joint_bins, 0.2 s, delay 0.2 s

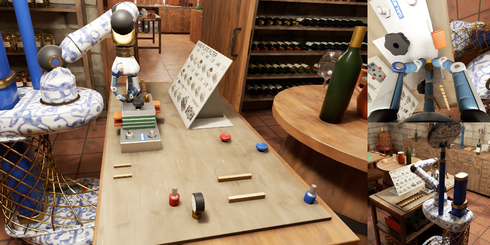R joints 158 -61 78 116 60 88 132, 341 -249 142, 1 0 -100, -66 75 0, 15, tips 0 -15 146, 13 8 146, -12 9 146. Torso joints 481. Base. Camera 329 -1116 479, 22 87 -45, 97 -22 4

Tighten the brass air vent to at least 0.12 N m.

128 129 128 128 127 127 126 3 128 115 136 145 138 140 114 139 139 128 128 128 128
